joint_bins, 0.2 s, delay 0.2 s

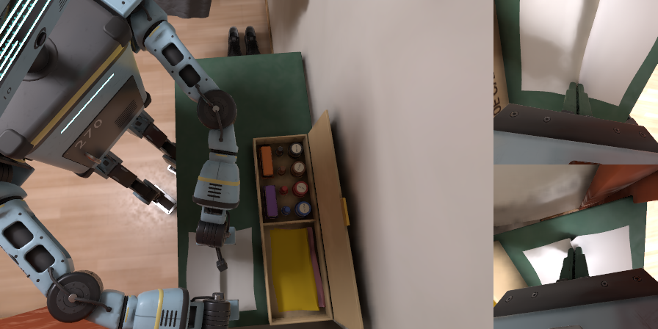R joints 92 21 -102 47 -91 70 -98, 617 -246 27, 3 -5 -100, -80 -60 1, 2. L joints 91 -9 -105 55 85 -69 12, 499 -88 25, 4 -4 -100, -81 -58 -1, 2. Torso joints 490. Base. Camera 588 -64 1039, -15 22 -96, 83 56 0

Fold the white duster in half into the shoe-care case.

135 133 128 140 127 134 135 0 134 133 133 138 130 122 129 0 128 128 128 128
